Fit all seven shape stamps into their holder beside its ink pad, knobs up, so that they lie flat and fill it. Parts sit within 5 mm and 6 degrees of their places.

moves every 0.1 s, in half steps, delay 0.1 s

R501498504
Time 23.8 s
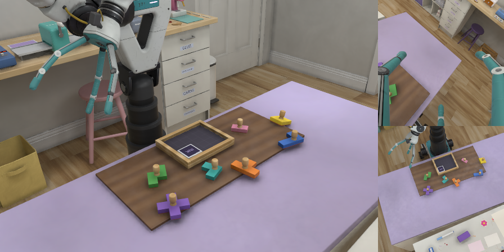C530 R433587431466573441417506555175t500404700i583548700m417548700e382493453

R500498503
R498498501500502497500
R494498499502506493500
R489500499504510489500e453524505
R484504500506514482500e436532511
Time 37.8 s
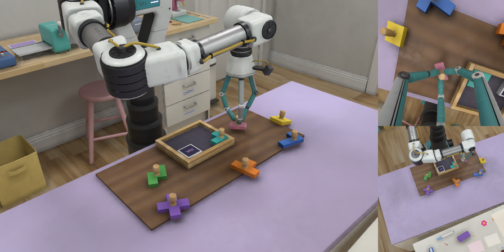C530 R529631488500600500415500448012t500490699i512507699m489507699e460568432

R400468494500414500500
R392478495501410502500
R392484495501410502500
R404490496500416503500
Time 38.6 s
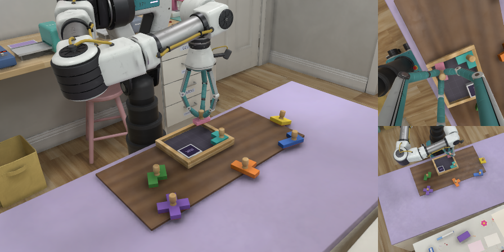C530 R501626486500600500483500402011t500491699i512507699m489507699e438566424

hold
Rm518492493
hold
R501498504500500503500
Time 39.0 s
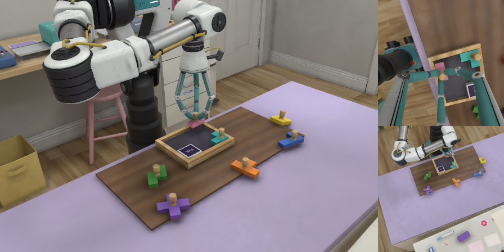C530 R499627486501600500489500401011t500491699i512507699m489507699e437567424

hold
hold
hold
R500500503496502498500
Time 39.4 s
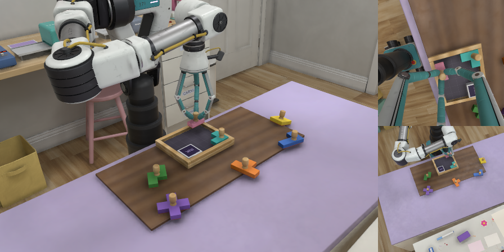C530 R499627486500600500489500401011t500491699i512507699m489507699e438566424

R501502507492504496500
R500504510491504495500t500511496i482491493
R500508510493504498500
R501510507
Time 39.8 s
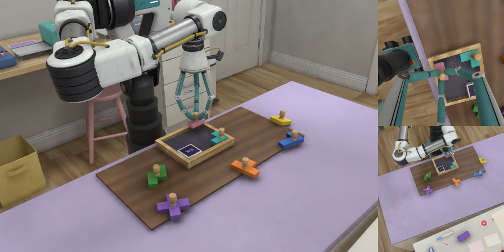C530 R499628486501600496488497401011t500491699i512507699m489507699e439566424

R499512506
R500512503
R500512503
R501512504
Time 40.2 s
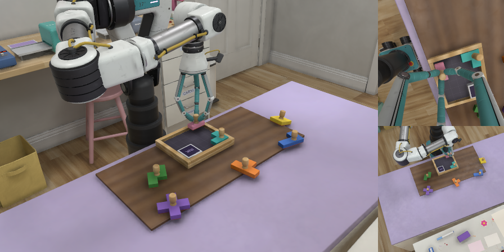C530 R499630487501600496487496401011t500491699i512507699m489507699e439567424

R501512507
R502510509
R500508510
R501506507i482492493
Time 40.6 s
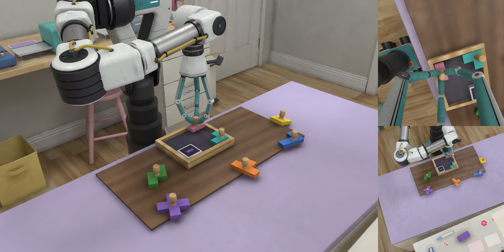C530 R499632487501600496487496401011t500491699i512507699m489507699e440569425

hold
R501500504
hold
hold
Rt500505498i491496497m509496497
